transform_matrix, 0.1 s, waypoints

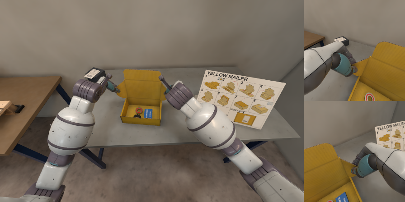R 668 -56 989, 41 43 -80, 71 -70 -1, 0, tips 21 49 153, 28 66 155, 6 66 154. L 676 249 988, 39 -45 -80, -75 -66 0, 0, tips 20 -50 153, 27 -67 155, 5 -67 153. Base. Head 3 49. Camera 158 5 1497, 65 4 -76, 6 -100 0
right matrix: 0.571 0.709 0.413 0.668 0.563 -0.705 0.432 -0.056 0.597 -0.014 -0.802 0.989; gripper: 0.000; thumb: 0.021 0.049 0.153; index: 0.028 0.066 0.155; middle: 0.006 0.066 0.154
left matrix: 0.535 -0.748 0.393 0.676 -0.601 -0.664 -0.446 0.249 0.594 0.002 -0.804 0.988; gripper: 0.000; thumb: 0.020 -0.050 0.153; index: 0.027 -0.067 0.155; middle: 0.005 -0.067 0.153
base: 0.000 0.000 0.000
head: 0.060 0.859

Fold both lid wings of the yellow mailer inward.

right matrix: 0.692 0.529 0.491 0.661 0.420 -0.848 0.322 -0.028 0.587 -0.016 -0.809 0.987; gripper: 0.001; thumb: 0.024 0.069 0.145; index: 0.030 0.050 0.149; middle: 0.006 0.060 0.151
left matrix: 0.663 -0.577 0.476 0.668 -0.467 -0.817 -0.339 0.220 0.585 0.003 -0.811 0.986; thumb: 0.023 -0.070 0.145; index: 0.029 -0.050 0.148; middle: 0.006 -0.061 0.151
head: 0.056 0.858
